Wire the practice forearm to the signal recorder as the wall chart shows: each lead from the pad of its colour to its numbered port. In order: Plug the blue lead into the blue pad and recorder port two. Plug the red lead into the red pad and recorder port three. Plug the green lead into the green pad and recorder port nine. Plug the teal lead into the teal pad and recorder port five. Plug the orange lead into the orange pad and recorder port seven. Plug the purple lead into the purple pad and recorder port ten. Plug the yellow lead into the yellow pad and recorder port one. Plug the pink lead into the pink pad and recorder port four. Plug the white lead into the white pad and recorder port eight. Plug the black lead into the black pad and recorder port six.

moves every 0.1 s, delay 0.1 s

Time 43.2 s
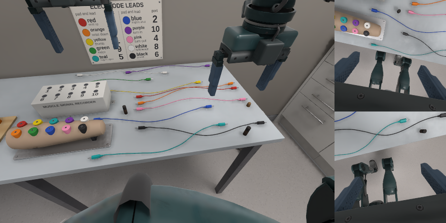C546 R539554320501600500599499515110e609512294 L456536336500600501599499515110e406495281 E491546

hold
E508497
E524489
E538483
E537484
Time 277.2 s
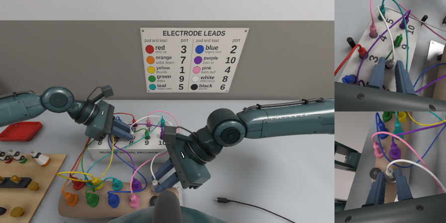C542 R493596289436573478467500594020e603545296 L470595331567573510515500401020e376548277 E500542

R509475504 L493476499
R510469506500500498500 L495471498500499502500
R515469510502499495508 L498472498499499505508
R521476516503499491500e507477494 L502478497498498509500
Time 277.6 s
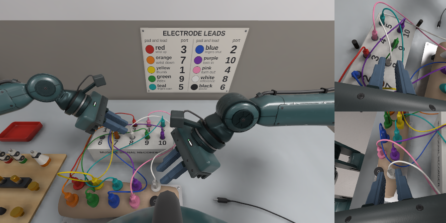C542 R496586291437574478467500595020e607540294 L468585330566574511516500401020e375545275 E500542

R528486523504499487500e505477494 L505486496498498514500e510482519
R534493528505499484500 L506493495497497517500
R537497530506499483500 L507497495496497518500
R538499531507498482500 L507499495496497519500
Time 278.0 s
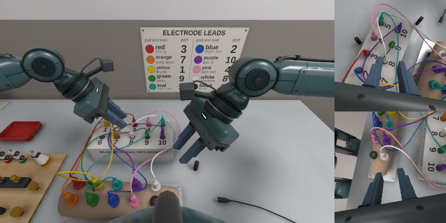C542 R508578300452586482466500594028e609531291 L469577329551586510519500402028e379537282 E500542

R539500531507498482500 L507498495496496519500
R539499531507499482500e499486498 L507498495496496518500
R538499531507499482500e497485499 L507498495495497518500
R538499532507499482500e495488501 L507498494495497518500
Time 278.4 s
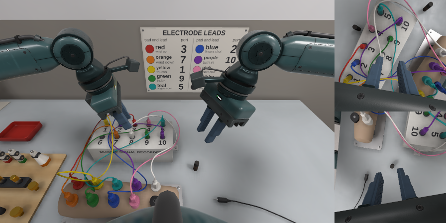C542 R526577314476597491464500593028e609525290 L473577326524597506525500403028e390530294 E500542

R539500532507499482500e497490500 L507498494495497518500
R539499532508498482500 L507497495495497518500
R539499532508498482500 L508497495494497518500
R539499532508499482500 L508498495494497518500
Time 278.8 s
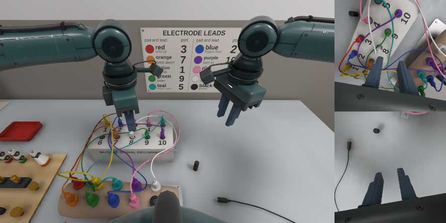C542 R543576327502600501462500592028e608521290 L476576324497600499530500404028e406523303 E500542

R539500532508499482500 L508498494494497518500e539488512
R538499531508498482500 L507497494494496517500e540483508
R538499532508498482500 L507497494494496517500e542478504
R538499532508499482500 L507498495493497517500e545477500
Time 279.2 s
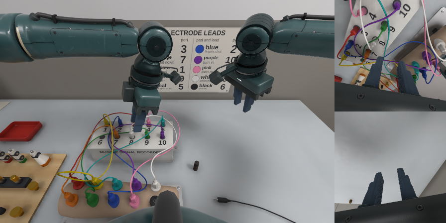C542 R560575341528595512460501592028e606519290 L479575321470595489535500406028e423517308 E500542

R538499531508499482500 L507498495493497517500e545481498
R536499529508498484500 L507497495494497516500e541489498
R529499524507498487500 L506497496495497513500e534494498
R520500517505499490500 L504499497496498509500e525497498
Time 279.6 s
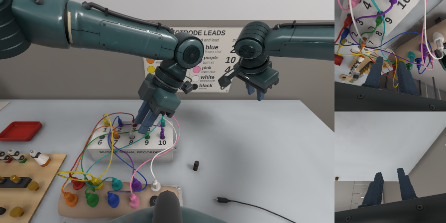C542 R576574354551583522459501591028e604518292 L482574319448583478539500408028e442509308 E500542

R511501510503499494500 L502500498497499505500e513498498
hold
L500500500
R500500500
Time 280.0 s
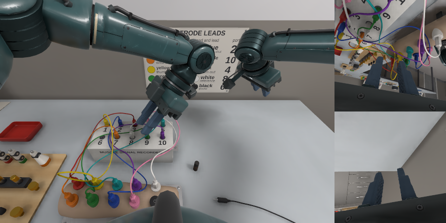C542 R582574359558577527458501591028e604518292 L484574318441576473541500409028e450508307 E500542

R500500500
B499499497
B496496487
B492493472
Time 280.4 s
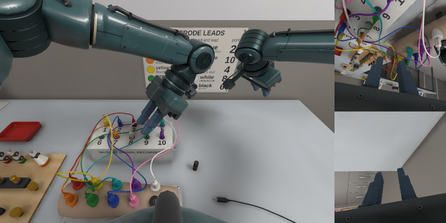C542 R582574359558577527457501590028e603518293 L484574318442577473541500409028e449508307 E500542

B487489458
B484487446
B481485438
B479483431
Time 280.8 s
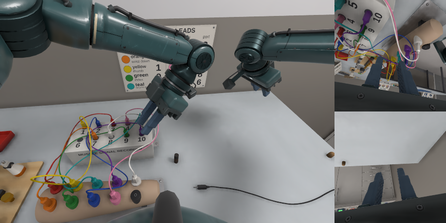C542 R582574359558577527457501591028e601518296 L484574318441577473541500409028e446508306 E500542

B478483429
B478483429
B480484432
B482485438
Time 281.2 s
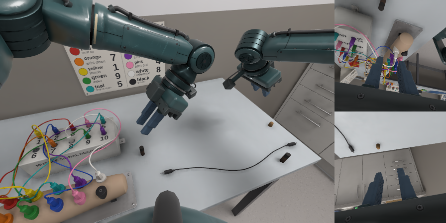C542 R582574359558577527457500590028e601518296 L483574318441576473541500409028e446508307 E500542

B484487446
B487490458
B492493472
B497496487
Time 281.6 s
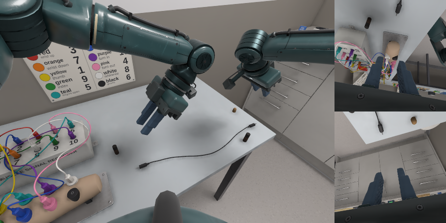C542 R582574359558577527457500590028e602518294 L483574318441576473541500409028e448508307 E500542

hold
hold
hold
hold
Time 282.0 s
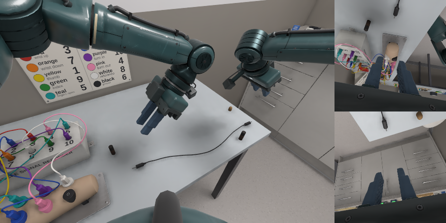C542 R582574359558577527457501590028e604518292 L484574318441577473541500409028e450508307 E500542

R499506500 L500508500e504498499
R498514500 L499517500e507499499
R497525500 L499530501e507509503
R495533500 L499541501e506520507
